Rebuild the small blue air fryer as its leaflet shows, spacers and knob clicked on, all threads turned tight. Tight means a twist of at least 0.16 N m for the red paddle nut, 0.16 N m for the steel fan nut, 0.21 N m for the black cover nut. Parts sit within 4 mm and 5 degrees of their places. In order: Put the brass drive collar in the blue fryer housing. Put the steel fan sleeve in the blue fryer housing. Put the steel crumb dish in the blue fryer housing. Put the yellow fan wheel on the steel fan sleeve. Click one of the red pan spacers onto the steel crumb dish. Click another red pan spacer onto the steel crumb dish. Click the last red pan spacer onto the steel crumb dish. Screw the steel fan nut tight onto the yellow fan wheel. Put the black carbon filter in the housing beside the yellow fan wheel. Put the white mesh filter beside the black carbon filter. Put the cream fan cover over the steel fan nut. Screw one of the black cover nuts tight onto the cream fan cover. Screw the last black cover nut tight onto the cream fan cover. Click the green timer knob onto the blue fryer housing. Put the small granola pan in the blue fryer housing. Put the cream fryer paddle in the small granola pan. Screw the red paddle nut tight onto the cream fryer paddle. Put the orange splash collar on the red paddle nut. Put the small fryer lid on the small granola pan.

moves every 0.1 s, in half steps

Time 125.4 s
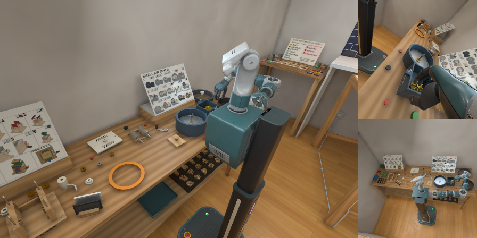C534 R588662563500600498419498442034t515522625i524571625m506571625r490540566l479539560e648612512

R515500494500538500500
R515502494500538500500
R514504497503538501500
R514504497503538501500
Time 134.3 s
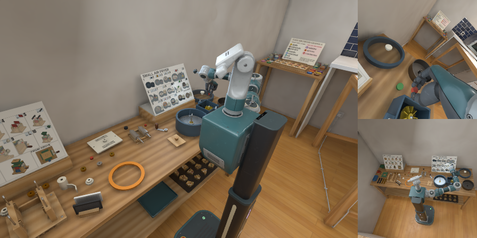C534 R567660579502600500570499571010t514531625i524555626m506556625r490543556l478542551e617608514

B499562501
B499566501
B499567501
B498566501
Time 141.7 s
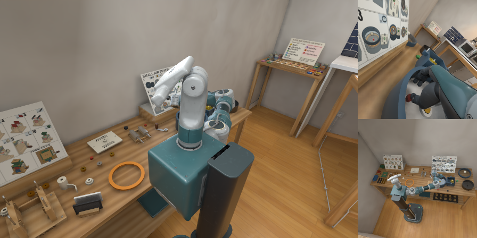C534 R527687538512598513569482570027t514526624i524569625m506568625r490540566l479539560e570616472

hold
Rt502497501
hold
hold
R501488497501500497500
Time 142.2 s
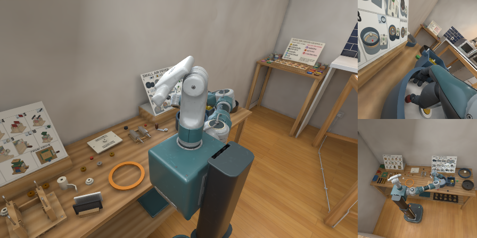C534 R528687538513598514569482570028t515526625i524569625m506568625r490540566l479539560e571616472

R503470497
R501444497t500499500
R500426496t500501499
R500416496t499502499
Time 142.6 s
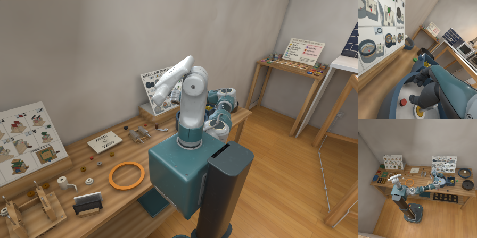C534 R528677538514598514568481570030t516523625i524569625m506568625r490540566l479539560e573614471

R500416496
R500426496e504480498
R498442496e500482500
R501466497e498490501
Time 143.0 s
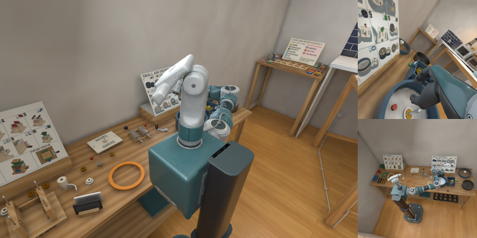C534 R528662538514598514568481570029t515525624i524569625m506568625r490540566l479539560e575610470

R501488497
hold
hold
R480498482500496500500t500497500i500503500m500503500
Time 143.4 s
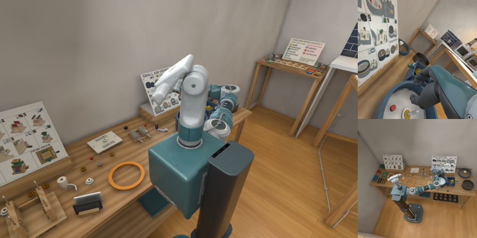C534 R528661538514598514569481570029t515525624i524569625m506568625r490540566l479539560e575609470

R456498466500490500500
R432498450500484500500
R419498440498480501500
R412498432499474503500e473494509
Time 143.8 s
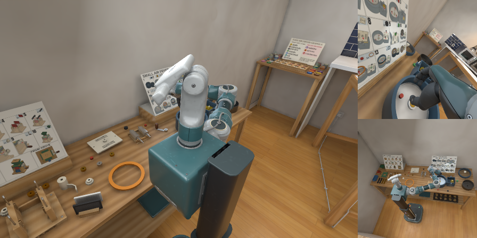C534 R515660529512598515561481577034t515522624i524571625m506571625r490540566l479539560e571609472

R409498431497470503500e467490509
R408498432496468502500e467492509
R408498432496466502500e461492509
R408498432496464502500
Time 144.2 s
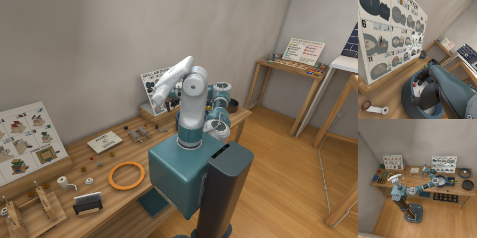C534 R496660515507599515542483589035t515522624i524571625m506571625r490540566l479539560e564607474

R410498433496462502500
R413500434496462502500
R416498437496462502500
R419498438496460502500e458494504
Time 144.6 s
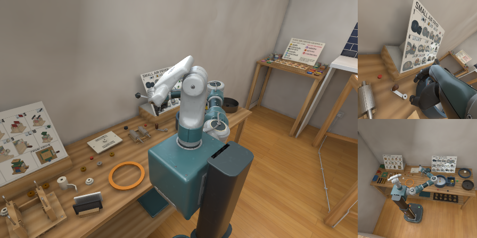C534 R477660502503599514516486598035t515522624i524571625m506571625r490540566l479539560e554607475

R419498440496462502500e460488503
R421498439496462502500
R422498441497462499500
R423498443497462499500
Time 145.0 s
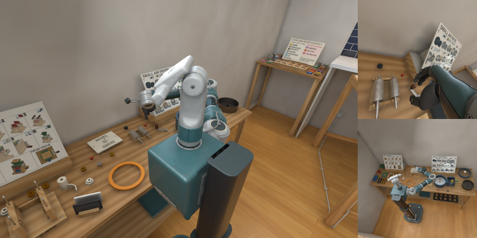C534 R460660490499599511488489599035t515522624i524571625m506571625r490540566l479539560e545605476

R421498444496460502500e456496498
R422498441496460502500e455492496
R424498440497462499500
R422498441497462499500
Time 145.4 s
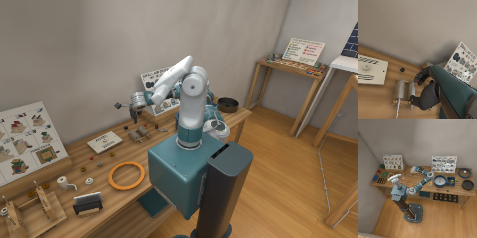C534 R443660478497600508461491592035t515522624i524571625m506571625r490540566l479539560e534604475

R420500442497462499500
R420498442497462499500
R419498440497462499500e443498487
R417498439497462499500e439498484
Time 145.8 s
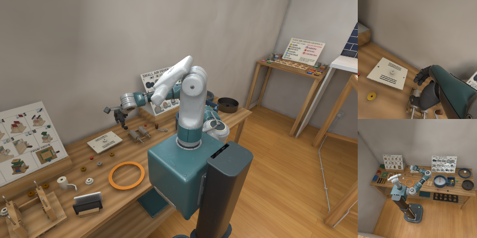C534 R426660466497600505437494577035t515522624i524571625m506571625r490540566l479539560e522604473

R414498438497462499500e438498480
R413500434497462499500
R410500433497462499500
R408506434497464499500
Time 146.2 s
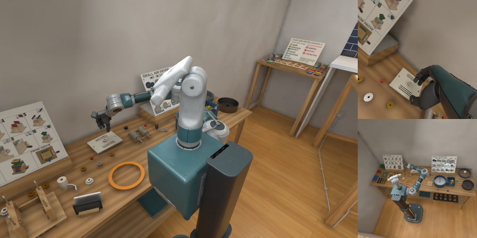C534 R408661453498600502418497557035t515522624i524571625m506571625r490540566l479539560e507605468

R411518435499466498500e423520460
R419540440499468498500e431524459
R434564449499470498500
R459590469500474500500
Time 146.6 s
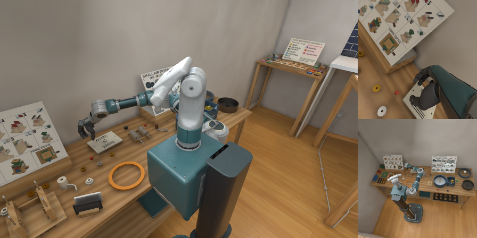C534 R391669441500600500407500536035t515522624i524571625m506571625r490540566l479539560e493610459

R484602487500478500500
R497600499500486500500
R502586499e494546491
R501564497501498502500e494532491
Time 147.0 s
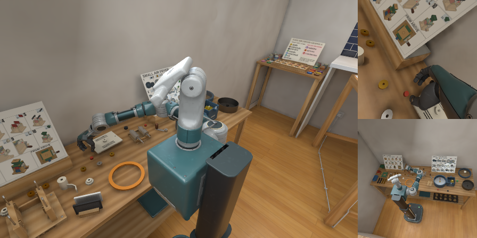C534 R388688439500600500403500525035t515522624i524571625m506571625r490540566l479539560e490622457

R501544497
R502524499500500500500
R502508499
hold
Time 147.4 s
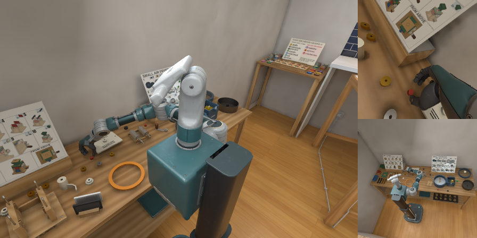C534 R388695439500600500403500525035t515522624i524571625m506571625r490540566l479539560e490625456

hold
R504510500
R507522501
R507532501
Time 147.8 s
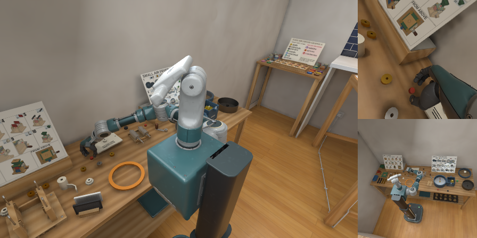C534 R389698440500600500403500525035t515522624i524571625m506571625r490540566l479539560e490627456

R504532500
R501526497
R500518496
R500508496
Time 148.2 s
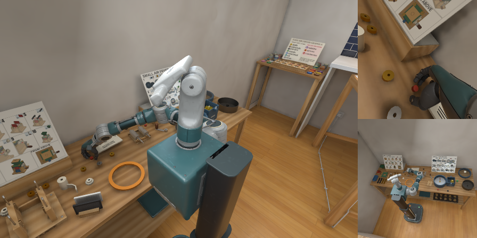C534 R390702440500600500403500525035t514522624i524571625m506571625r490540566l479539560e490630456

hold
hold
Rt501504500i500498500m500497500
Rt501506500i500495500m500495500
hold
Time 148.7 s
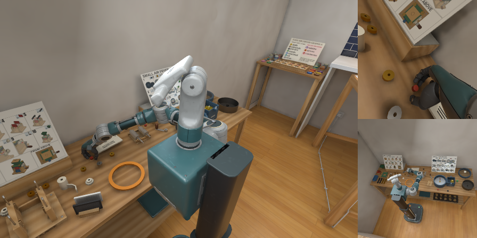C534 R390702440500600500403500525030t514523625i524568625m506568625r490540566l479539560e490630455

Ri500495500m500495500
R499506498t500506500i500495500m500495500
Rt500506500i500495500m500495500
Rt500507500i500495500m500495500
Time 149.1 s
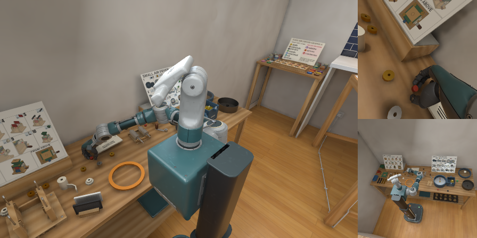C534 R390702440500600500403500525023t514525625i524563625m506562625r490540566l479539560e490630455

Rt501508499i500495500m500495500
Rt501510499i500495500m500495500
Rt501510499i500495500m500495500
Rt500508499i500495500m500495500
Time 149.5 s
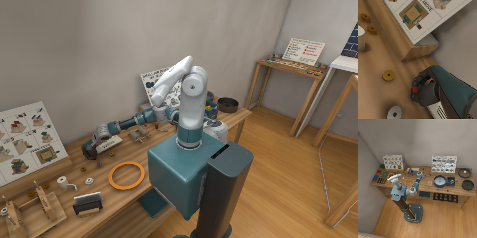C534 R390702440500600500403500525013t515529625i524557626m506556626r490540566l479539560e490630455

Rt500504499i500494500m500495500
Rt501507498i499498499m500498499
Rt501512497i498497498m500497498r500501498l500501498
R501504497t501515496i498497498m500497497r500500497l501500497
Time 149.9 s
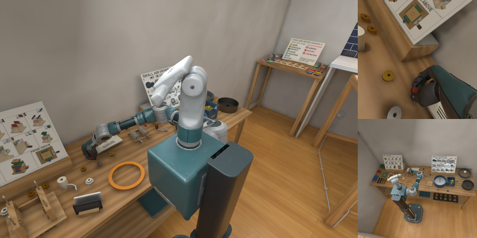C534 R390702440500600500403500525011t515529625i524556625m506555625r490540565l479539559e490630455

R501488497
R501466497t501514496i499495498m500496498r500500497l501500497e500476506
R501434497i499494498m500495498r500500497
R501412497l500500497
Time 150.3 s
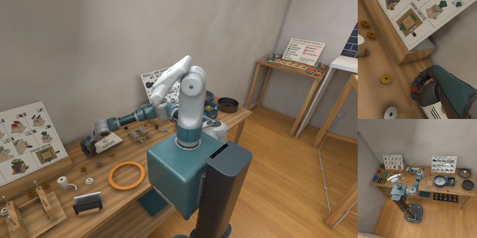C534 R389693440500600500403500525010t515531625i524557626m507556625r490540561l479539555e491625457

R501398497t501512497i499493498r500500497l500500498
R503392497e504440509
R514392503m499494497r500501497l500501498
R528398510
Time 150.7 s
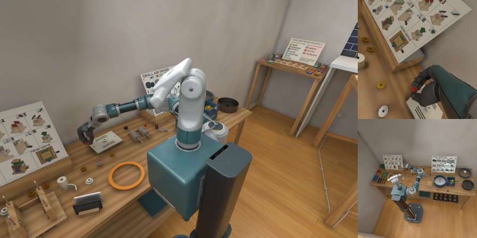C534 R391671441500600500403500525010t515531625i524557626m506556625r491540558l479540553e493614460

R553418524
R576444534r499501499l500501499
R591468543e585482545
R596484545e590486541
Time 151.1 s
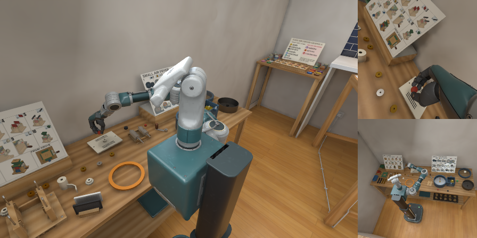C534 R407660449499600500403499525010t515531625i524557626m506555625r490541557l478541552e508607468

R599496546m500495498r500501499l500501499e597494536
R600502546e601504530
R599500546e605504524
R598498544
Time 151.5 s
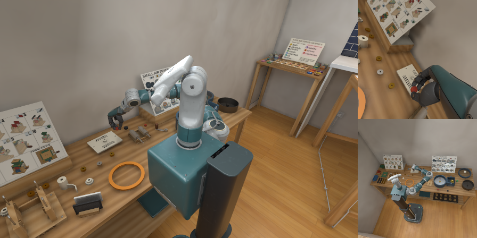C534 R428660459499600500403499525009t515532625i525557626m506555625r490542556l478542551e530606475

R598500544
R599500546
R599500546i498492497m500498499r500501499
R599500546
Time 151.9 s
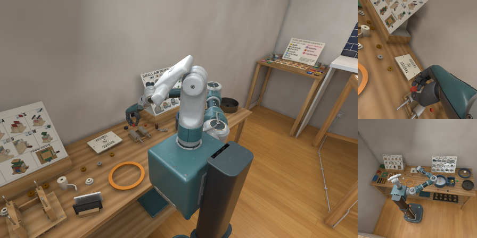C534 R449660469499600500403499525009t514532625i525558626m506554624r490542556l478542551e552609476

R598500544e598504482
R598500544499500498500e598500475
R599498546
R599500546t504511497i497491496
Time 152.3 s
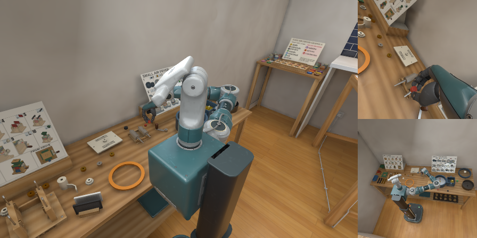C534 R470660479500600499403500525009t514532625i525558626m506554625r490543556l478542551e574610471

R599500546
R599500546
R599498546i498492497
R599500546
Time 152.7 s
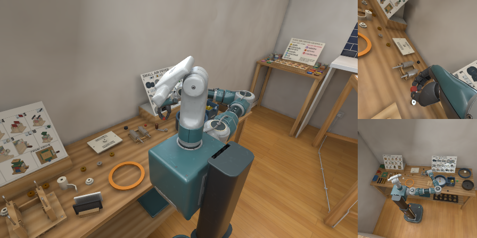C534 R491660490500600499403500525009t515532625i524558626m506553624r490543556l478542551e591613462

R598500544
R599498546
R599500546
R599502546
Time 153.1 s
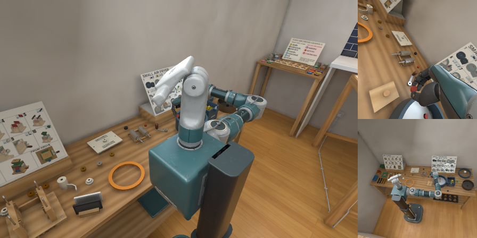C534 R512660500500600499403500525009t515532625i524559626m506553624r490543556l478542551e603615452

R595510543
R592518540
R574534533t501511497i498490497m500499500
R553544524501502497500
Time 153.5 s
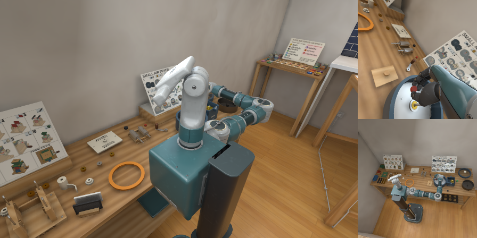C534 R529666508500600499403500525009t515532625i524559626m506554625r490543556l478542551e609615446

R526544511
R507536501
R499522498
hold
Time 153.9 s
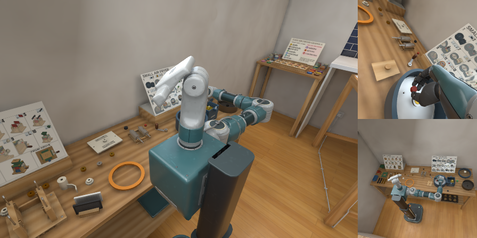C534 R531672509501600499403501525009t514532625i524558626m506554625r490543556l478542551e609615446

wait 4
R498496496
hold
hold
hold
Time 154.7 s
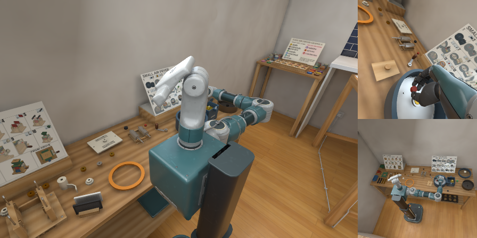C534 R531672509501600499403501525009t514532625i524558626m506554625r490543556l478542551e609615446

R499520498
R497542499
R497556499
R498558496
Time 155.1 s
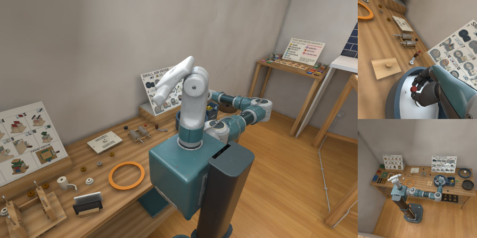C534 R531679509501600499403501525009t514532625i524558626m506554625r490543556l478542551e608615447

R500548496500500500500
R501534497
R501516497
hold
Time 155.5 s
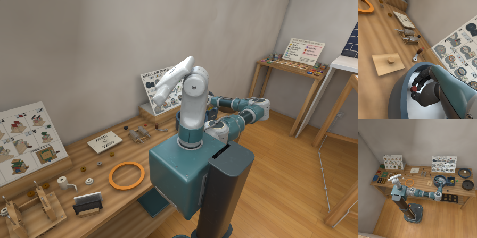C534 R531687509501600499403501525009t514532625i524558626m506554625r490543556l478542551e607615448

hold
R498498496
R497502497
R497506497
R498508496
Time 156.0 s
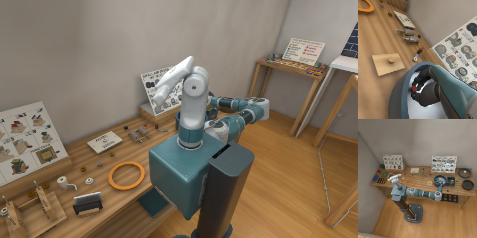C534 R531688509501600499403501525009t514532625i524558626m506554625r490543556l478542551e607615449

R499508498
R501508497
R500508496
hold
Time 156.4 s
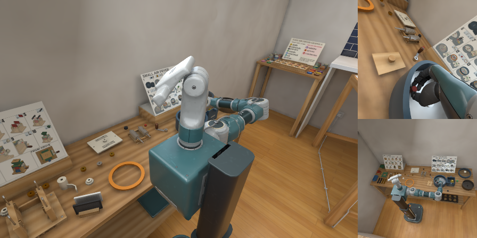C534 R531690509501600499403501525009t514532625i524558626m506554625r490543556l478542551e606615449

R498500496
hold
hold
Rt502505499i499495499m500499500
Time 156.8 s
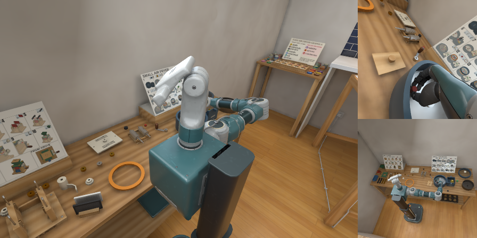C534 R531690509501600499403501525009t514532625i524558626m506554625r490543556l478542551e606615449

Rt501500500i500500501m500499500
Rt500499500i500501500m500501500
Rt500499500i500502500m500502500
Rt500498500i500502499m500503500
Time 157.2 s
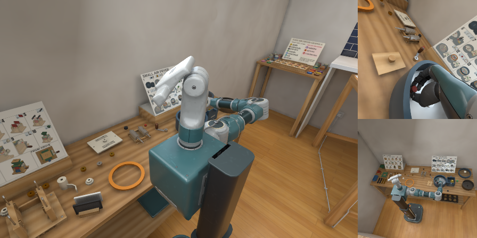C534 R531690509501600499403501525013t514530625i524560627m506555625r490543556l478542551e606615449

Rt500497499i500503499m500504500
Rt500492499i500509499m500513500r500499504l500499503
Rt501494500m500513500r500499503
Rt501498500i500506500m500509500r500498507l501498506
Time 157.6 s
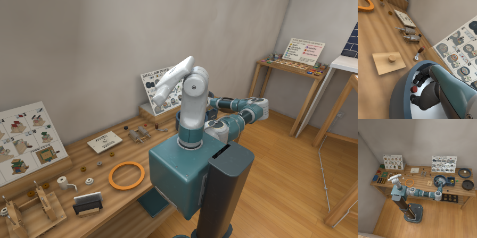C534 R531691509501600499403501525029t515524624i524568625m506567625r490542559l478541553e606615449

Rr500499504l500499503
R501492497l500500503
R501480497501500502500i500499500r500500502l500500502
R497474497504498509500r500500502
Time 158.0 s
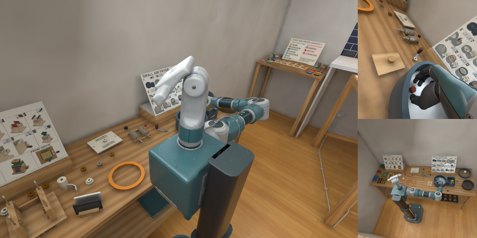C534 R531688509499600499403500525028t515525624i524569626m506568625r490541563l478540557e607615449

R488478498506498521500r500500502
R483486500509500527500r500500502l500500501
R482494503508502525500
R486498502506500515500
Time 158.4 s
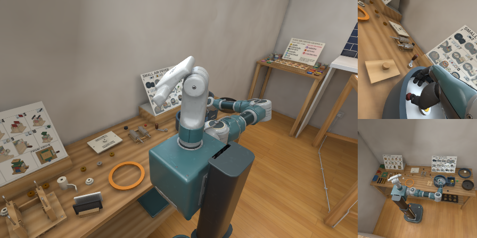C534 R527686510483598505405482525028t515525624i524568626m506568625r490541565l478540559e608615446

R492500501503500507500r500500501
Rl501499501
hold
hold
R498500496
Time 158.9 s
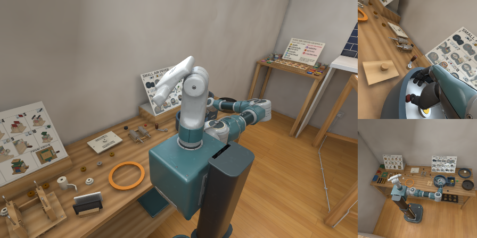C534 R526686511481598505405480525028t515525624i524568626m506568625r490541566l479539560e608615446

R498504496
R500508496
R500510496
R500514496
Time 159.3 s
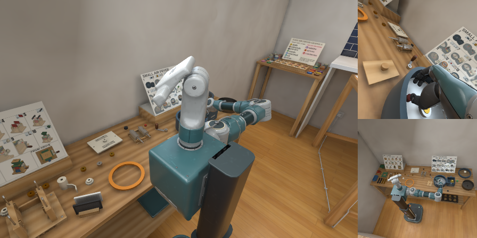C534 R526687511481598506405480525027t515527624i524568626m506568625r490541566l479539560e608615447

R498518496
R498520496t500497501
R498500501500500500500
R497500499t500496502
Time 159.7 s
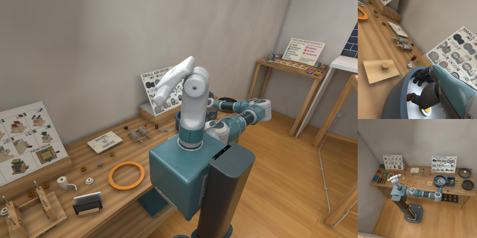C534 R526687511481598505405480525027t515527624i524568626m506568625r490541566l479539560e608615447

Rt500495502
hold
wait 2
R498502496
R498490494
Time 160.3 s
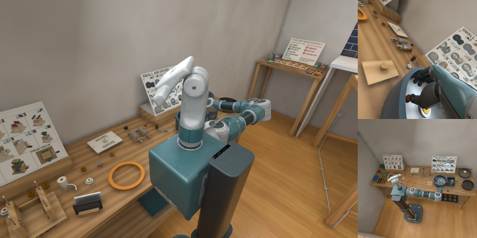C534 R526687511481598506405480525029t515525625i524568626m506568625r490541566l479539560e608615447

R500472494
R500444496t500500499
R500424496t500502499
R500416496
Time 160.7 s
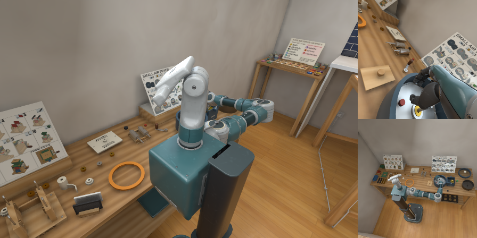C534 R526675511481598506405480525029t515524625i524568626m506568625r490541566l479539560e610615444

R498416496
R499426498
R499442498
R500466496
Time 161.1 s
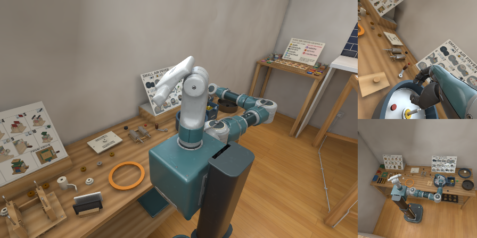C534 R526661511481598506405480525029t515525624i524568626m506568625r490541566l479539560e611614443

hold
hold
R499500498
R495500498t500501500
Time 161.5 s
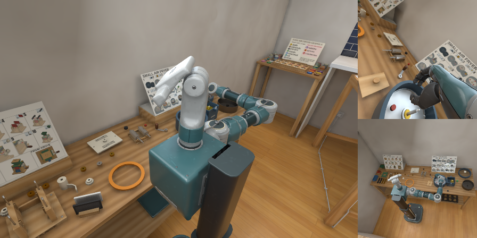C534 R526660511481598506405480525028t515525624i524568626m506568625r490541566l479539560e612614442

R473498502499500498500
R448498506
R418498512500502496500
R401498516504506494500
